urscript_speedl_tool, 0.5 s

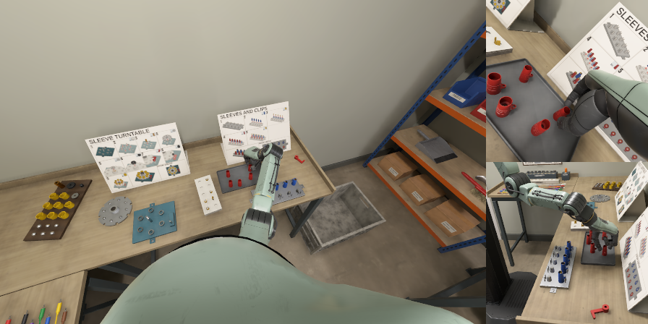R 42 836 627, -2 100 3, -57 -4 82, 14, tips 19 33 148, 20 79 150, 8 52 90, -14 49 80. Base. Head -17 52. Camera 884, 0 79 62, 100 0 0

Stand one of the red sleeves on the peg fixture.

speedl(in_tool([0.000, 0.000, 0.000, 0.00, 0.00, 0.00]), a=5)
rq_move(251)
set_thumb([0.001, 0.016, 0.000])
set_index([0.003, -0.016, 0.000])
set_middle([0.000, 0.000, 0.000])
set_ring([0.000, 0.000, 0.000])
set_base([0.000, 0.000, 0.000])
set_head([0.00, 0.00])
